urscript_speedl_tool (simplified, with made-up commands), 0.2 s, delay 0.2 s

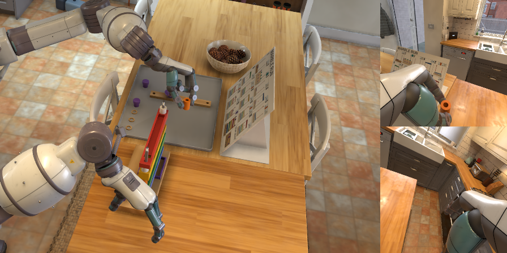R -12 1057 832, 0 100 0, 85 0 -52, 119, tips 21 -14 152, 30 130 154, 6 130 155. L 114 1046 1324, 30 82 -48, -85 0 -53, 6, tips 21 -39 153, 24 -76 154, 9 -55 79. Base. Camera 1345, 8 65 75, 99 -12 0

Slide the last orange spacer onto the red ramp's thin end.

right: speedl(in_tool([0.000, 0.000, 0.000, 0.00, 0.00, 0.00]), a=5)
right: rq_move(0)
right: set_thumb([0.000, 0.000, 0.000])
right: set_index([0.000, 0.000, 0.000])
right: set_middle([0.000, 0.000, 0.000])
left: speedl(in_tool([0.102, 0.204, 0.034, -0.21, 0.03, 0.28]), a=5)
left: rq_move(255)
left: set_thumb([0.000, 0.000, 0.000])
left: set_index([0.000, 0.000, 0.000])
left: set_middle([0.000, 0.000, 0.000])
set_base([0.000, 0.000, 0.00])
